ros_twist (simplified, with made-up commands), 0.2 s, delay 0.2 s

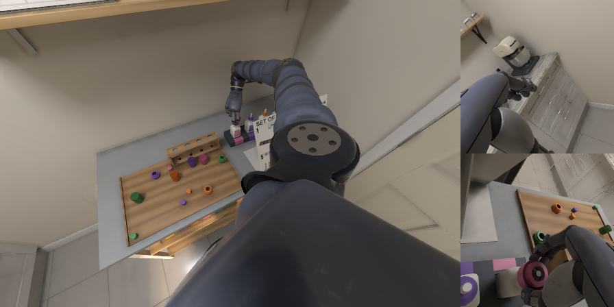R 418 -566 154, 0 -1 -100, -40 92 -1, 34, tips 15 20 124, 23 69 125, 7 70 125, -10 43 56, -22 42 51. L 429 419 386, 32 11 -94, -88 -32 -34, 96, tips 15 12 123, 21 -106 124, 4 -106 125, -13 -107 122, -28 -104 102. Base. Head -54 55. Camera 92 -59 703, 34 -46 -82, -81 -59 0

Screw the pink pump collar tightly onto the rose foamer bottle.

right_twist: {linear: {x: -0.002, y: 0.000, z: -0.011}, angular: {x: 0.00, y: 0.00, z: 0.00}}
right_gripper: {position: 0.019}
right_thumb: {thumb_x: 0.000, thumb_y: 0.000, thumb_z: 0.000}
right_index: {index_x: 0.000, index_y: 0.000, index_z: 0.000}
right_middle: {middle_x: 0.000, middle_y: 0.000, middle_z: 0.000}
right_ring: {ring_x: 0.000, ring_y: 0.000, ring_z: 0.000}
right_little: {little_x: 0.000, little_y: 0.000, little_z: 0.000}
left_twist: {linear: {x: 0.000, y: 0.000, z: 0.000}, angular: {x: 0.00, y: 0.00, z: 0.00}}
left_gripper: {position: 0.096}
left_thumb: {thumb_x: 0.000, thumb_y: 0.000, thumb_z: 0.000}
left_index: {index_x: 0.000, index_y: 0.000, index_z: 0.000}
left_middle: {middle_x: 0.000, middle_y: 0.000, middle_z: 0.000}
left_ring: {ring_x: 0.000, ring_y: 0.000, ring_z: 0.000}
left_little: {little_x: 0.000, little_y: 0.000, little_z: 0.000}
cmd_vel: {linear: {x: 0.000, y: 0.000}, angular: {z: 0.00}}
head: {pan: 0.00, tilt: 0.00}
